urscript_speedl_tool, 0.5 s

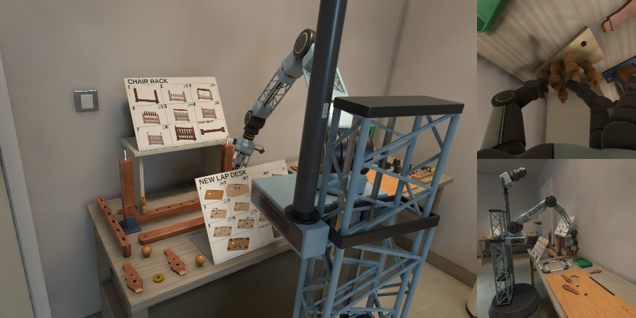R 28 639 1536, -27 96 -2, -13 -5 -99, 36, tips 0 -31 176, 30 125 157, 0 29 178, -30 124 157. Base. Camera 1469, 2 35 93, 100 -6 0

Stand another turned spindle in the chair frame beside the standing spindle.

speedl(in_tool([0.001, -0.001, 0.007, 0.00, 0.00, 0.00]), a=5)
rq_move(210)
set_thumb([0.000, 0.013, 0.000])
set_index([0.000, 0.000, 0.000])
set_middle([0.000, -0.011, 0.000])
set_ring([0.000, 0.000, 0.000])
set_base([0.000, 0.000, 0.000])
